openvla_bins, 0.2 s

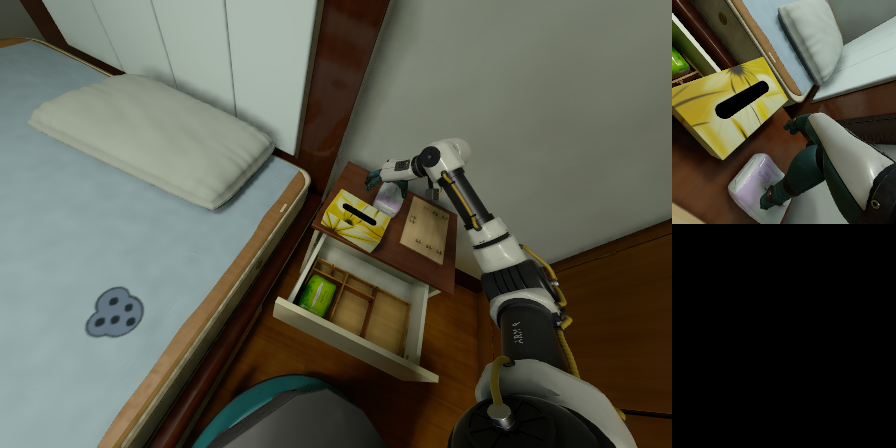R 160 -106 713, -3 37 93, -96 -27 8, 96, tips 15 -12 123, 23 105 124, 6 107 125, -10 41 66, -21 39 60. Base. Head -33 31. Camera 766, 26 -53 -80

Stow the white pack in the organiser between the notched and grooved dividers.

151 116 150 136 126 151 255 128 128 128 128 128 128 128 128 128 128 128 128 128 128 128 128 128 128 128 128
